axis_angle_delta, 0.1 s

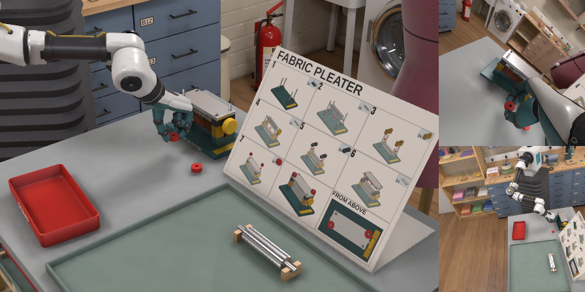R 395 -450 56, 0 1 -100, 81 59 0, 17, tips 15 32 124, 24 64 125, 6 65 125, -10 43 56, -22 42 51. Base. Camera 429 -1702 786, 5 85 -52, 100 -6 0

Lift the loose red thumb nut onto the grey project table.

position: -0.1 -0.2 -0.8; rotation: -0.36 -0.50 -0.79 0.8; gripper: 0.2; thumb: 0.1 1.1 -0.3; index: -0.1 -0.6 -0.2; middle: 0.0 -0.7 -0.3; ring: 0.0 0.0 0.0; little: 0.1 0.0 0.0
base: 0.0 0.0 0.0
